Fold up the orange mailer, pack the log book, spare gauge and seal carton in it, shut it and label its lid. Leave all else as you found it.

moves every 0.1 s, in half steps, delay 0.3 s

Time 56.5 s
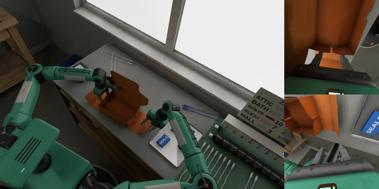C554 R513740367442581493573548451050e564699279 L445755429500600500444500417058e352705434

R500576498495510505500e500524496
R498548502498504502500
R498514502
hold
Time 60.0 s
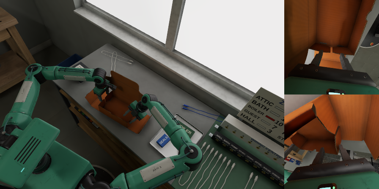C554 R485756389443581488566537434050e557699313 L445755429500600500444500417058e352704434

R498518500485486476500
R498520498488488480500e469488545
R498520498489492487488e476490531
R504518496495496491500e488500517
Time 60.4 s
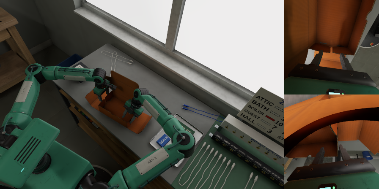C554 R484759389463588471579513440050e550694325 L445755429500600500444500417058e352704434

R507516495498498498481
R509514493
R511514493500500500489
R511512493
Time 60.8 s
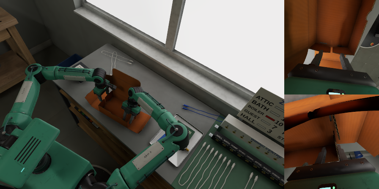C554 R484763388475589462583500445038e545692332 L445755429501600500444501417058e352705434

R509512493500500500491
R507510495
R502510496502500500497
R500506498
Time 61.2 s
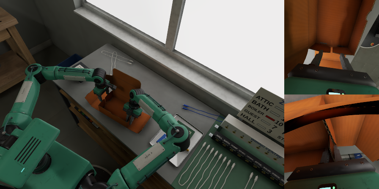C554 R487766387475589462584500445016e546694330 L445755429501600500444501417058e352705434

R500508500500500500504
hold
R500508500
R500508500
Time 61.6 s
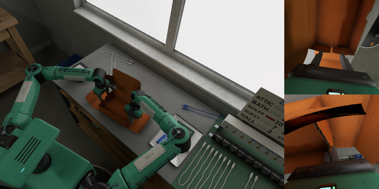C554 R488767386475589462584500445002e547695329 L445755429501600500444501417058e352705434

R500510500
R500512500
R498516500
R498520498
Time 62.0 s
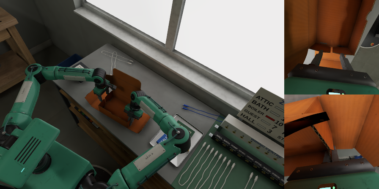C554 R488769386475589462584500445004e547696329 L445755429501600500444501417058e352705434

R498526498
R498534498
R500538498
R500542498
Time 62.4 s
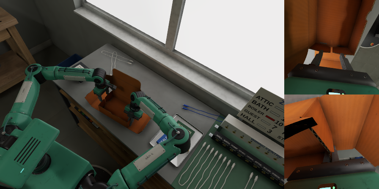C554 R488770386475590463584500445004e547696330 L445755429501600500444501417058e352705434

R500544498 L500522500502500502500
hold
R500544498498500502497
hold
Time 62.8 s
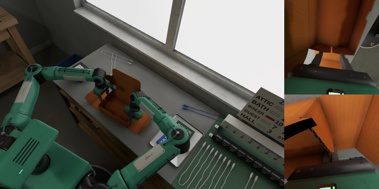C554 R488770386476590463584500445004e547697330 L445755429501600500444501417057e352705434

hold
hold
hold
R502502504500500500500
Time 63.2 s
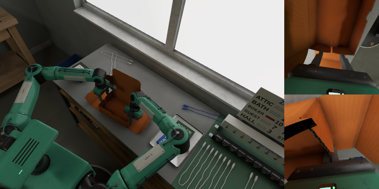C554 R488770386476590463583500445003e547697330 L445755429500600501444501417057e352705434

hold
hold
hold
R498498500500500500500
hold
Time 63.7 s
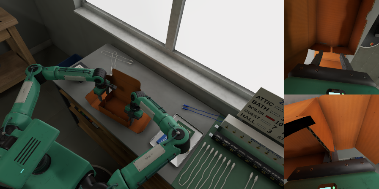C554 R488770387476590463583500445003e547697329 L445755429500600500444500417058e352705434

hold
hold
hold
hold
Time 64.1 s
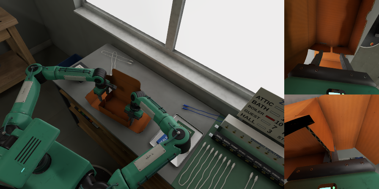C554 R488770387476590464583500445002e547697329 L445755429500600500444500417058e352705434

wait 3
R498508498500500500510
R496530496498500502506
R497544494496498502500
R499546494
L498524500
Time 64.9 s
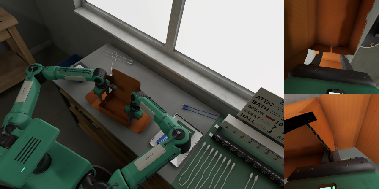C554 R488770387476590464583500445011e548697329 L445755429500600500444500417058e352704434

hold
hold
hold
hold
hold
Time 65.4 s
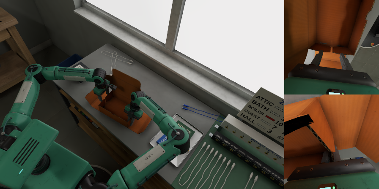C554 R488770387475590464583501445011e547698330 L445755429501600501444501417058e352705434

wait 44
R497530492
R497512492496500500519
R497494494
R497472494498500502534
R498442498e501466492
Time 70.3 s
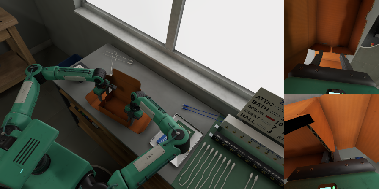C554 R488770387475590463583500445010e547698330 L445755429500600500444500417058e352705434

R500424500
R500414500 L496518500
R505410495 L498514500
R525420479e509462471 L498514500
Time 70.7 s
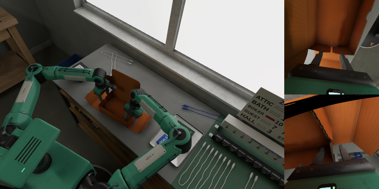C554 R488761386475589462583500445050e548694328 L445755429500600500444501417058e352705434

R547440463500500502500
R560468455505504509500
R562492451510510517500 L498514500
R560500451513514524500
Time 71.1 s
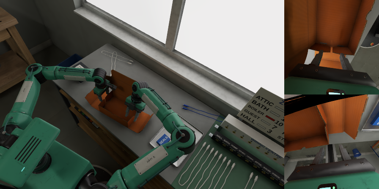C554 R492743383475589462583500445050e549685324 L445755429500600500444501417058e352704434

R558498454517516526500e539530392
R558496456517516526500
R558500456517516526500
R551516460517516526500
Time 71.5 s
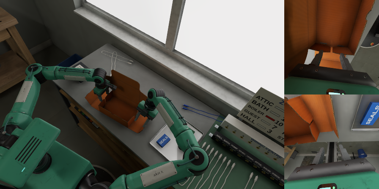C554 R505740373459587473577517439050e559688303 L445755429500600501444501417058e352704434

R540536468515516524500
R520560484514512522500
R504572498512510518500
R498548502507506511500e501520492
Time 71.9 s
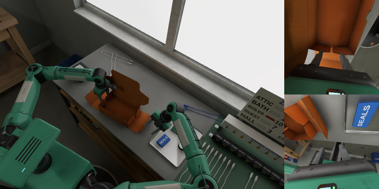C554 R518742364440580491563540434050e564696279 L445755429500600501444501417058e352704434

R498516500
hold
hold
hold
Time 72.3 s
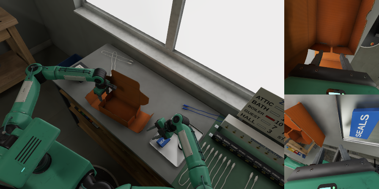C554 R520754363431572500554552434050e565704270 L445755429500600501444501417058e352704434

R494524515493494489500
R490548531488488480500
R480550534486488480500
R473538527490490483500
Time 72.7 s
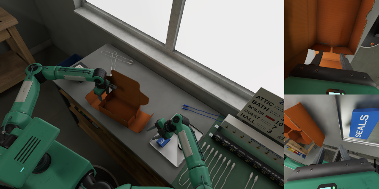C554 R520755363432573500555551433050e565704270 L445755429500600501444501417058e352704434

R472520519495494489500
R474502515
R476486513504502502500
R474478515505506509500e500496502
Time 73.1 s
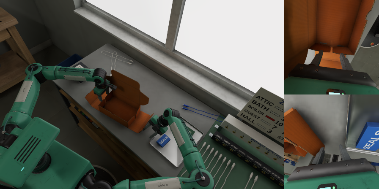C554 R515764369443581487567536435050e564704285 L445755429500600501444500417058e352704434

R472476515507508513500e500496498
R470476517509508513500
R468478518509508513500
R463480520509508513500
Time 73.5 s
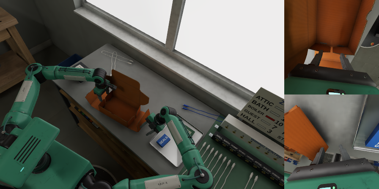C554 R510761372440579491563540434050e564704288 L445755429500600501444501417060e352704434

R461482522
R459482523
R459484525
R459490525
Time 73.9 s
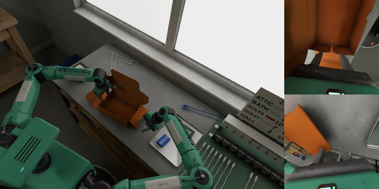C554 R503757377432574499555550433050e564704287 L445755429500600501444501417058e352704434

R459494523e492492537
R461498524
R465500522
R467504520
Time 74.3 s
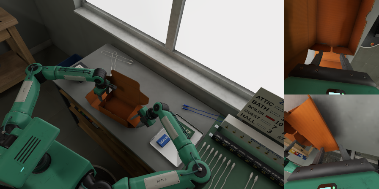C554 R495754382432573499555550434051e563704294 L445755428500600501444501417058e352704434

R472504517
R474502515
hold
hold
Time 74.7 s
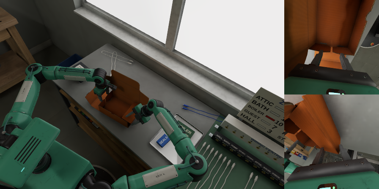C554 R487754386432573499556550434050e561703301 L445755429500600501444501417058e352704434

R498500500
hold
R498500502500500498500
R503504512493494489500
R507510523486486478500
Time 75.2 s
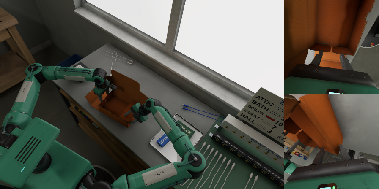C554 R485754388432573499555550434050e560703304 L445755429500600501444501417058e352704434

R504510519483484472500
R499510506483484472500e468464565
R496510500483484472500
R496512500483484472500
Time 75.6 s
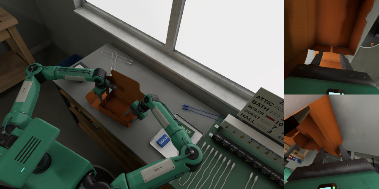C554 R486756391441580489565539435050e558701311 L445755429500600501444501417058e352704434

R496516500483484474500
R496518498485486476500
R496520498488488478500
R498520498492492485487
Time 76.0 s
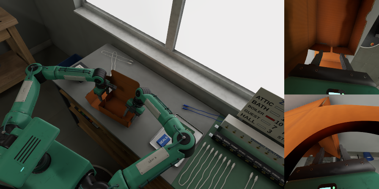C554 R486758391461588472578516440050e551694324 L445755429500600501444501417058e352704434

R502520496495496491500
R507518493498498498490
R507518493500500500488
R509516493500500500477
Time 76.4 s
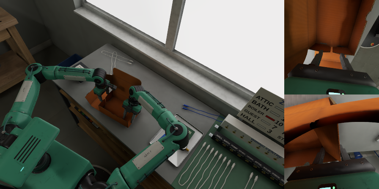C554 R486762390476589462584500446040e545692332 L445755429501600501444501417058e352704434

R511512491
R509514493500500500490
R507514493500502498490
R507514495500502498492
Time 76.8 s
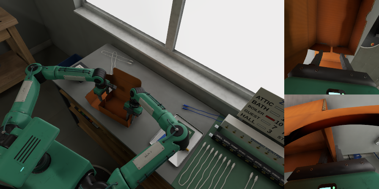C554 R487765389476589462584500446021e545694332 L445755429501600501444501417058e352704434

R504514496500500500493e498500504
R502514496e498500504
R500516498e497508506
R500518498
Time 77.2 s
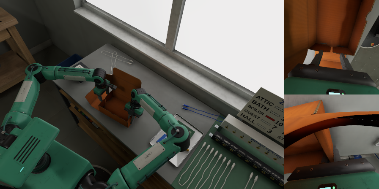C554 R489766388476589462584500446010e546694331 L445755429501600501444501417058e352704434

R500522498
R500526496
R500530496
R500536496
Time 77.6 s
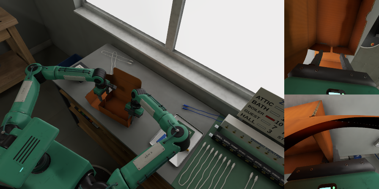C554 R489767388475589462584500446009e546694331 L445755429501600501444501417058e352704434

R500540496498502500500
R498546496
R499548494
R497550492
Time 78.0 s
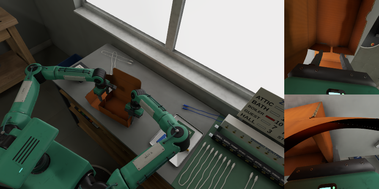C554 R489768389477590464585500447009e546694331 L445755429501600501444501417058e352704434

R497550490
R495550489
hold
hold
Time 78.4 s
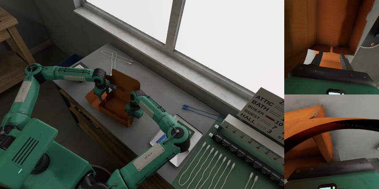C554 R490770389479593468585500447009e547694330 L445755429501600501444501417058e352704434

hold
hold
R493548487
hold
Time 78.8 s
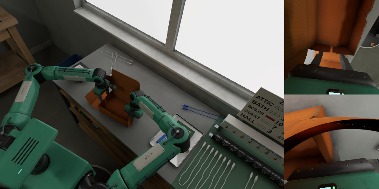C554 R490770390480593469585500447009e547694330 L445755429501600501444501417058e352704434

hold
hold
hold
hold
hold
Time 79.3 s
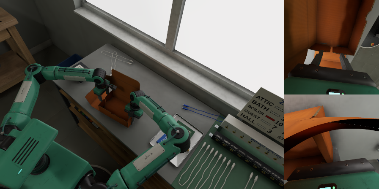C554 R490770390480593470585501447009e547694330 L445755429501600501444501417058e352704434

R494546485479502510503
R494546485480502512497
R493546487480502512500
hold
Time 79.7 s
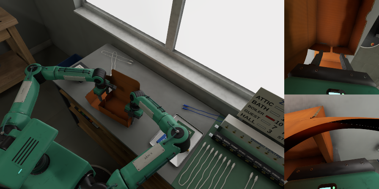C554 R490770390481593469585500447010e547694330 L445755429501600501444501417058e352704434

R494544485 L498510500
R494526485 L498482500498496502500
R494506485 L496448500496490504500
R494502485 L494436499493482505500
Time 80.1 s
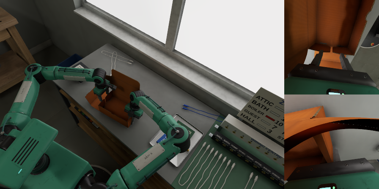C554 R490770390481593470585500447009e547694330 L445755429501600501444501417058e352704434

R494504485483500510507 L488450497489472507500
L478466497487468507500
L472478501485466506500
L467488506485466508500e478498499
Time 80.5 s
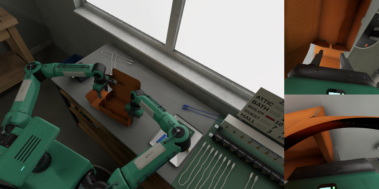C554 R490769390479592467584500446009e547694330 L444746429497600496454495411058e353700434

L467494506485468508500e478498497
Re495512509 L465496506485466508500e474502497
L465498506485466508500e474510499
L465498506485468506500e472504497
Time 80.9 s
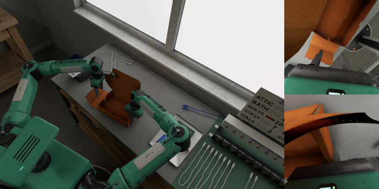C554 R489769389478591465584500446010e547694330 L438741430494599484478483404058e349699434

L465502504485468508500
R497512492491502505500 L467498506485466508500
L467494506487466509500
L465498506487466509500
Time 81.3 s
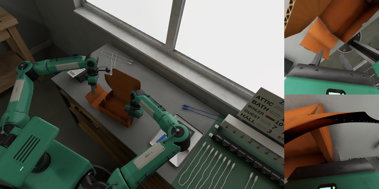C554 R489769389478591465584500446009e547694330 L430741431495596471505471404058e342699433

L467498506485468506500
L467498506485468506500
L467498506485466508492
L469498506485466508500
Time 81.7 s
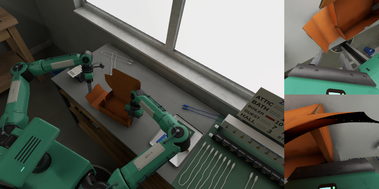C554 R489769389478591465584500446009e547694330 L422740433498591460531462413058e335701432

L469498508485468508500
L469500508485468508500e469502490
L469504506485466508500e465498488
L473512505487466509500e467508488
